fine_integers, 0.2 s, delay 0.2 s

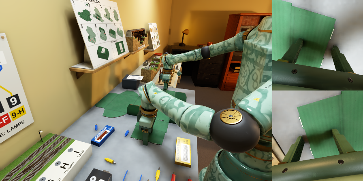R 510 -265 15, 0 7 -100, -1 100 7, 66. L 503 246 14, 0 -5 -100, 0 100 -5, 66. Base. Camera 388 749 465, 29 -86 -42, -95 -33 1
50986,-26484,1515,-228,31386,1167,6599,50342,24628,1396,7,31383,-725,6625,0,0,0

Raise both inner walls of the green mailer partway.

51143,-25169,1382,-91,31386,1179,6610,50732,23434,1386,-6,31403,-785,6643,1,13,2
